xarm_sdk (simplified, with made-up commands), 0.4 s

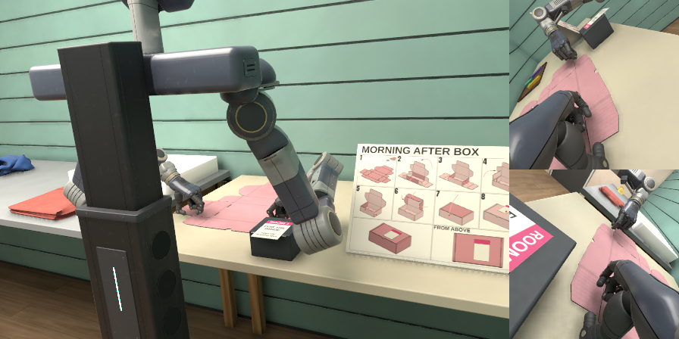R 395 -135 14, 1 12 -99, 4 99 12, 28, tips 16 17 106, 16 76 107, 6 44 74, -10 40 66, -21 39 60. L 408 220 13, 0 -12 -99, 3 99 -12, 28, tips 16 -17 106, 16 -76 107, 6 -44 74, -10 -40 66, -21 -39 60. Base. Camera -767 -640 532, 86 44 -25, 43 -90 -8
right.set_servo_cartesian([394.6, -135.0, 13.6, 173.2, 0.1, 177.9])
right.set_gripper_position(246)
right.move_thumb(16.4, 17.3, 106.4)
right.move_index(16.5, 76.5, 107.1)
right.move_middle(5.9, 43.8, 74.0)
right.move_ring(-9.8, 39.9, 66.1)
right.move_little(-21.4, 39.1, 59.6)
left.set_servo_cartesian([407.7, 219.9, 12.8, -173.1, 0.1, 178.2])
left.set_gripper_position(245)
left.move_thumb(16.4, -17.3, 106.4)
left.move_index(16.5, -76.5, 107.1)
left.move_middle(6.0, -43.5, 74.2)
left.move_ring(-9.7, -40.3, 66.2)
left.move_little(-21.3, -39.5, 59.5)
base.move(0.0, 0.0, 0.0)

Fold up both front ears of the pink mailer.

right.set_servo_cartesian([394.9, -132.5, -2.1, 173.3, 0.1, 177.9])
right.set_gripper_position(248)
right.move_thumb(16.5, 17.0, 106.4)
right.move_index(16.5, 76.6, 107.2)
right.move_middle(5.9, 43.7, 73.3)
right.move_ring(-9.9, 39.9, 66.2)
right.move_little(-20.9, 39.0, 59.0)
left.set_servo_cartesian([407.3, 218.8, -2.5, -173.1, 0.1, 178.2])
left.set_gripper_position(246)
left.move_thumb(16.5, -17.0, 106.4)
left.move_index(16.5, -76.7, 107.1)
left.move_middle(6.2, -43.5, 73.9)
left.move_little(-21.1, -39.5, 59.7)
